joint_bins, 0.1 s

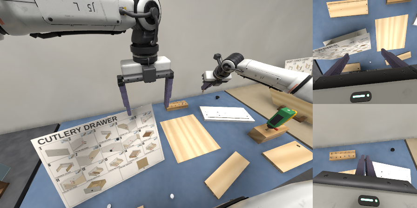R joints 89 68 -86 84 -112 63 -143, 623 -505 213, 56 -17 -81, -29 -96 0, 6. L joints 123 -6 -104 68 -53 88 -111, 432 -85 315, 0 0 -100, 0 -100 0, 128. Torso joints 386. Base. Camera 151 -26 566, 73 -23 -64, -30 -95 0

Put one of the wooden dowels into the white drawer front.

124 132 127 132 127 124 130 0 128 128 128 128 128 128 128 255 128 128 128 128
